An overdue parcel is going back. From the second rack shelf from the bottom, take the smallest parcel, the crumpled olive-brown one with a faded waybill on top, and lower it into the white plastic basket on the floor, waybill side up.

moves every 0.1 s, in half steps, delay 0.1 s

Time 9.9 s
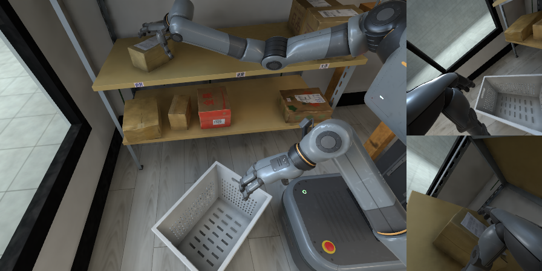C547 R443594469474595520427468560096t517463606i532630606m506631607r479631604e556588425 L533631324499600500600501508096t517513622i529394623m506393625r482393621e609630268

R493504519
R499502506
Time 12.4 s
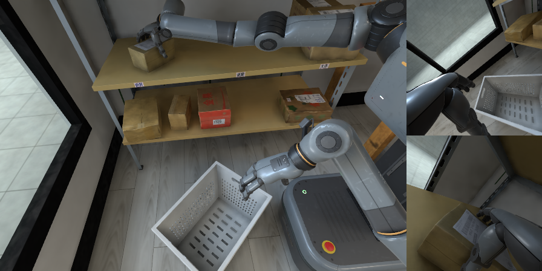C547 R438599476481597515424476561096t517473615i531623612m506619618r481620614e547566419 L533631324499600500600501508096t517513622i529394623m506393625r482393621e609630268

Rt499506503i500495503m500497500r500498501
Rt499514507i500492504m500495500
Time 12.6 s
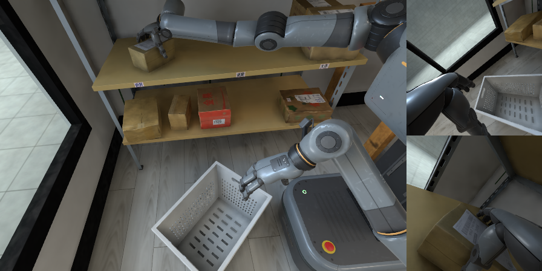C547 R438599476481597515424476561096t517472614i531623612m506617619r481619613e547566419 L533631324499600500600501508096t517513622i529394623m506393625r482393621e609630268

Rt500516508i500492504m500494501r500498501
Ri500493504m500493502r500497501
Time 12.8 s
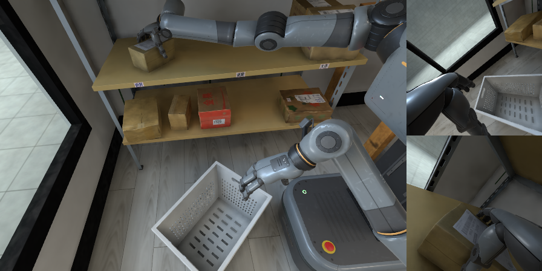C547 R438599476481597515424476561096t517476617i531620614m506617618r481619614e547566419 L533631324499600500600501508096t517513622i529394623m506393625r482393621e609630268

Rt500511504i499484508m500485506r500496502
Rt500515503i499484508m500485506
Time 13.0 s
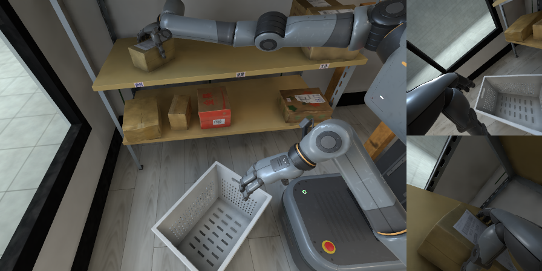C547 R438599476481597515424476561096t517482620i531619614m506615619r481618614e547567419 L533631324499600500600501508096t517513622i529394623m506393625r482393621e609630268

Rt500515503i499485507
Ri499487505r500497501
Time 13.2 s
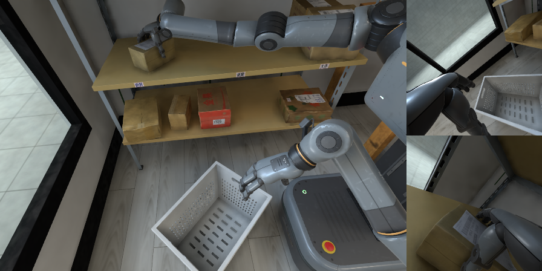C547 R437599476480597516424475561096t517484620i530616617m506613622r481616615e547567419 L533631324499600500600501508096t517513622i529394623m506393625r482393621e609630268

Rt500504501i500494502m500494501r500499500
Rt500498500i500501499m500501499r500501500
